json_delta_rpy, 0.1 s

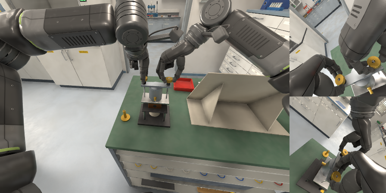R 490 50 235, 0 -1 -100, -21 98 -1, 20, tips 17 28 124, 24 63 125, 6 64 125, -10 41 57, -21 41 51. L 472 150 235, 0 0 -100, -96 -28 0, 21, tips 14 -28 124, 24 -65 125, 6 -64 125, -10 -42 56, -22 -42 51. Base. Head 18 37. Camera 115 27 463, 71 24 -66, 30 -95 -2

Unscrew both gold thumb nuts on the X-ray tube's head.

{"right": {"rotation": {"roll": 0.2, "pitch": 0.0, "yaw": 4.3}, "grip": 0.06, "thumb": {"thumb_x": -1.4, "thumb_y": 0.2, "thumb_z": 0.1}, "ring": {"ring_x": -0.3, "ring_y": 1.2, "ring_z": -0.7}}, "left": {"position": {"x": 0.3, "y": -0.2, "z": 0.3}, "rotation": {"roll": 0.1, "pitch": -0.1, "yaw": 4.6}, "grip": 0.06}}
